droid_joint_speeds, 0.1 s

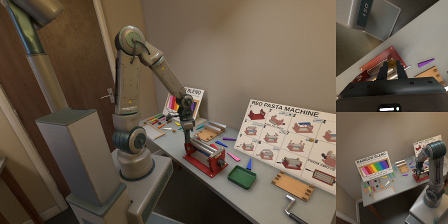R joints 8 10 -28 142 8 31 17, 306 -168 904, -1 1 -100, 86 50 -1, 23. Torso joints 491. Base. Camera -367 -414 1371, 82 42 -38, 40 -91 -13

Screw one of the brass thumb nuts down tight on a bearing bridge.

[-0.35, 0.02, -0.35, 0.02, 0.12, -0.01, 1.95, 1.00, 0.000, 0.000, 0.000, -0.01]
